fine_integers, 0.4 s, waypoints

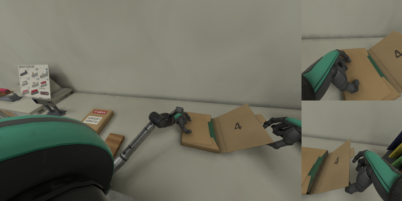R 574 -107 122, 2 45 -89, 99 10 7, 41, tips 15 8 117, 15 85 118, 6 43 75, -10 40 66, -21 39 60. L 520 154 45, 28 -67 -69, -93 -38 -1, 41, tips 15 -9 117, 15 -86 118, 6 -44 75, -10 -40 66, -22 -39 60. Base. Camera 131 58 495, 59 56 -59, 64 -77 -9
57366,-10692,12215,-18663,-20902,-5178,4107,1495,835,11680,1525,8538,11850,611,4345,7459,-955,4038,6608,-2149,3862,5974,52029,15386,4540,21146,-14270,9108,4117,1514,-852,11708,1481,-8569,11844,619,-4369,7471,-961,-4029,6564,-2153,-3909,6004,0,0,0

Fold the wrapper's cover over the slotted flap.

57262,-1636,13982,-15713,-21649,-4326,4071,1568,876,11673,1545,8518,11878,612,4347,7479,-955,4036,6607,-2103,3908,5991,52067,15321,3815,21192,-14309,9012,4258,959,-731,11725,1461,-8553,11817,620,-4372,7498,-964,-4026,6563,-2137,-3918,6008,5,7,3
